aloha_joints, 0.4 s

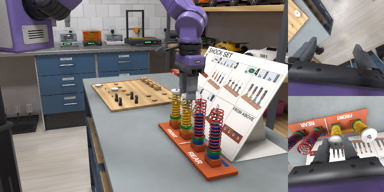R joints 153 44 -77 94 41 -49 -45, 127 -710 981, 0 0 -100, 69 72 0, 36. L joints 155 13 23 102 -4 -72 49, 490 166 1153, 0 0 -100, 0 100 0, 94. Torso joints 837. Base. Camera -593 -950 1220, 83 45 -31, 48 -88 0
[2.706, 0.232, 0.401, 1.777, -0.071, -1.257, 0.847, 1.00, 2.667, 0.761, -1.350, 1.635, 0.707, -0.862, -0.780, 0.38, 0.837, 0.000, 0.000, 0.000]

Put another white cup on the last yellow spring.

[2.706, 0.233, 0.401, 1.777, -0.071, -1.257, 0.847, 1.00, 2.661, 0.780, -1.339, 1.631, 0.703, -0.840, -0.789, 0.01, 0.837, 0.000, 0.000, 0.000]
